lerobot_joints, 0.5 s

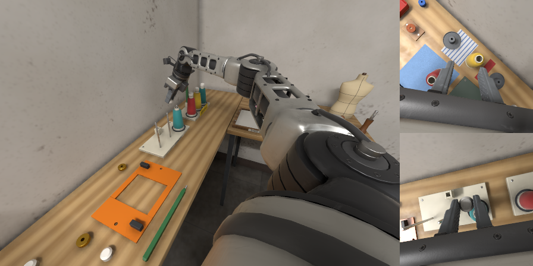R joints 97 58 -95 49 -75 66 -26, 605 -500 960, 48 13 -87, 26 -97 -1, 24. L joints 127 78 -111 134 -102 100 96, 366 355 1003, 33 33 -88, 70 -71 0, 42. Torso joints 354. Base. Head -52 36. Camera 94 -69 1243, 50 -64 -59, -79 -62 0
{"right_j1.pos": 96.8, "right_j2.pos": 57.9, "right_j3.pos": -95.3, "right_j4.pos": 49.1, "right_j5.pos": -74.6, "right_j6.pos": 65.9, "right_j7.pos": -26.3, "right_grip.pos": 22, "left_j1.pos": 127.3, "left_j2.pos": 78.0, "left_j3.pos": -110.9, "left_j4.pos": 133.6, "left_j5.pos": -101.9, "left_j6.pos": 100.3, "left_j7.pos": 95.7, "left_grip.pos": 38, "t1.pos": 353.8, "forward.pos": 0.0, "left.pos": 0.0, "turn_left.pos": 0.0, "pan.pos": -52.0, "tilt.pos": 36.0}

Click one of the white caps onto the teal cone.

{"right_j1.pos": 96.7, "right_j2.pos": 58.1, "right_j3.pos": -95.9, "right_j4.pos": 46.8, "right_j5.pos": -73.3, "right_j6.pos": 65.8, "right_j7.pos": -29.2, "right_grip.pos": 0, "left_j1.pos": 127.2, "left_j2.pos": 78.0, "left_j3.pos": -111.0, "left_j4.pos": 133.7, "left_j5.pos": -101.9, "left_j6.pos": 100.3, "left_j7.pos": 95.8, "left_grip.pos": 38, "t1.pos": 354.3, "forward.pos": 0.0, "left.pos": 0.0, "turn_left.pos": 0.0, "pan.pos": -52.0, "tilt.pos": 36.0}
